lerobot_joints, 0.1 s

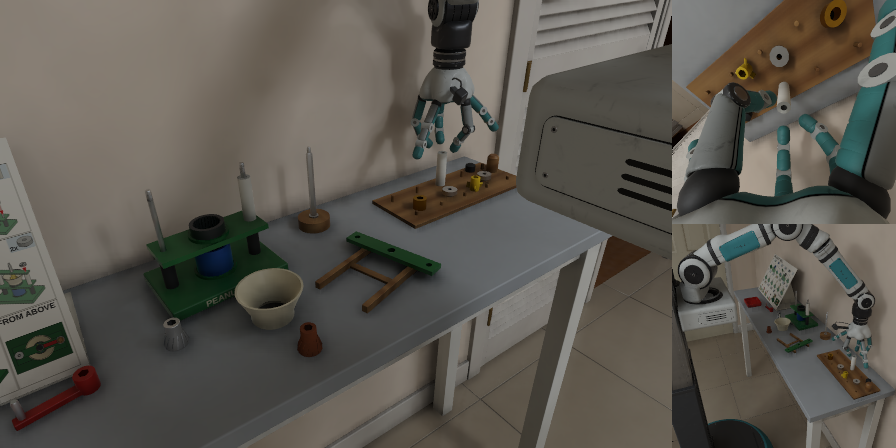R joints 21 58 80 0 41 -24, 641 -217 953, 0 0 -100, 100 6 0, 40, tips 0 -28 146, 113 -36 129, 17 23 146, -17 22 146, -112 -37 129. Torso joints 863. Base. Camera -6 458 1288, 74 -46 -49, -55 -83 -4
{"j1.pos": 20.5, "j2.pos": 58.3, "j3.pos": 80.2, "j4.pos": 0.0, "j5.pos": 41.4, "j6.pos": -24.1, "grip.pos": 25, "thumb_x.pos": 0.0, "thumb_y.pos": -28.0, "thumb_z.pos": 146.3, "index_x.pos": 112.5, "index_y.pos": -36.4, "index_z.pos": 129.2, "middle_x.pos": 16.6, "middle_y.pos": 22.7, "middle_z.pos": 146.3, "ring_x.pos": -16.8, "ring_y.pos": 22.2, "ring_z.pos": 146.5, "little_x.pos": -112.5, "little_y.pos": -36.8, "little_z.pos": 129.0, "t1.pos": 863.1, "forward.pos": 0.0, "left.pos": 0.0, "turn_left.pos": 0.0}

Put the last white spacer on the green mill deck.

{"j1.pos": 20.5, "j2.pos": 60.2, "j3.pos": 79.3, "j4.pos": 0.0, "j5.pos": 40.5, "j6.pos": -24.1, "grip.pos": 20, "thumb_x.pos": 0.0, "thumb_y.pos": -24.0, "thumb_z.pos": 146.3, "index_x.pos": 112.2, "index_y.pos": -36.6, "index_z.pos": 129.6, "middle_x.pos": 13.6, "middle_y.pos": 19.7, "middle_z.pos": 146.3, "ring_x.pos": -13.8, "ring_y.pos": 18.2, "ring_z.pos": 146.5, "little_x.pos": -112.5, "little_y.pos": -36.9, "little_z.pos": 129.0, "t1.pos": 863.0, "forward.pos": 0.0, "left.pos": 0.1, "turn_left.pos": 0.0}
